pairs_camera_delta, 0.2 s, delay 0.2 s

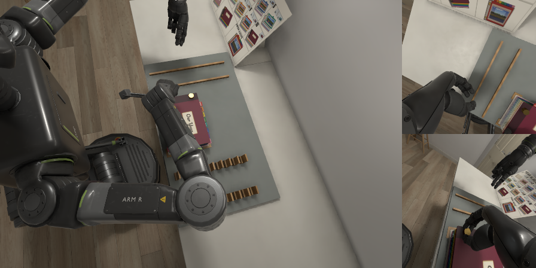R -142 -128 783, -10 33 94, 9 -94 34, 10, tips 14 34 124, 25 58 125, 6 60 126, -10 41 57, -21 40 52. L -87 -356 796, -21 90 39, -9 38 -92, 15, tips 15 -32 125, 24 -62 126, 6 -62 126, -10 -41 66, -21 -40 59. Base. Camera 1592, 9 -32 -94

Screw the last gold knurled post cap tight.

R: position x=+1 y=+0 z=+0 rotation rx=-4.1 ry=+14.2 rz=+41.3 grip=-10 thumb thumb_x=+2 thumb_y=+13 thumb_z=-4 index index_x=-2 index_y=-7 index_z=-2 middle middle_x=+0 middle_y=-8 middle_z=-3 ring ring_x=+0 ring_y=+1 ring_z=-1 little little_x=+0 little_y=+0 little_z=+0 | L: position x=+0 y=+0 z=+0 rotation rx=+0.1 ry=+0.0 rz=+0.0 grip=-1 thumb thumb_x=+0 thumb_y=+0 thumb_z=+0 index index_x=+0 index_y=+1 index_z=+0 middle middle_x=+0 middle_y=+0 middle_z=+0 ring ring_x=+0 ring_y=+0 ring_z=-1 little little_x=+0 little_y=+0 little_z=-1 | base forward=+0 left=+0 turn_left=+0.0
